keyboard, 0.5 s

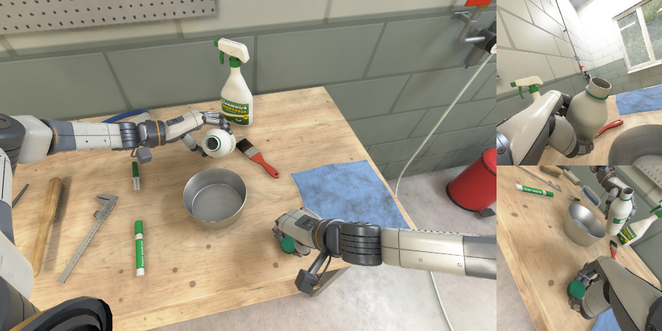R 96 579 210, 0 100 -1, -65 0 76, 29, tips 15 25 124, 21 69 125, 4 68 125, -12 62 122, -28 64 109. L -77 484 445, 67 74 6, -61 60 -52, 61, tips 15 -9 125, 20 -84 125, 3 -85 125, -13 -81 122, -28 -88 110. Camera 599, 0 80 61, 100 0 0

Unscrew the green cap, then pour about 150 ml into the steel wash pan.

R> f3 x15 L> x15
